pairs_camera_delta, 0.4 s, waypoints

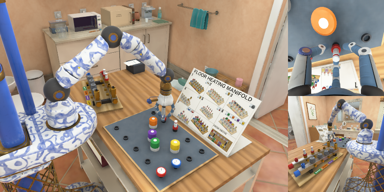R 110 111 1264, -1 85 53, 21 -52 83, 42, tips 0 -29 146, 25 14 147, -25 15 147. Base. Camera 801, 1 -85 -52

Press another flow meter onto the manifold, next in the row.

position x=-1 y=+9 z=+6 rotation rx=+0.1 ry=+0.0 rz=-0.1 grip=-1 thumb thumb_x=+0 thumb_y=+0 thumb_z=+0 index index_x=+0 index_y=+0 index_z=+0 middle middle_x=+0 middle_y=+0 middle_z=+0 | base forward=+0 left=+0 turn_left=+0.0
